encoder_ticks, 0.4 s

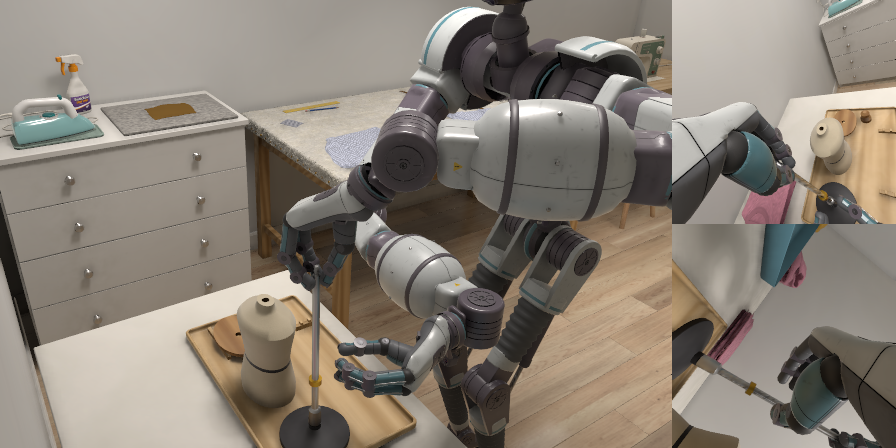R joints 70 -11 -92 85 -41 -89 -3, 629 352 176, 87 -49 1, 49 87 0, 32, tips 21 32 153, 30 84 155, 6 84 154. L joints 138 72 -115 110 101 -51 -6, 673 332 342, 0 0 -100, -76 65 0, 0, tips 24 -50 153, 33 -65 153, 8 -71 155. Torso joints 496. Camera 976 1015 833, -38 -79 -48, -91 42 3
2846,1918,996,3016,1586,1034,2019,32,21,32,153,30,84,155,6,84,154,3615,2863,743,3298,3201,1465,1984,0,24,-50,153,33,-65,153,8,-71,155,496

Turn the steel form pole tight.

2846,1918,996,3015,1586,1034,2019,32,21,33,153,30,84,155,6,84,155,3511,2807,842,3148,3491,1302,1431,0,18,-58,150,33,-63,152,8,-66,153,496
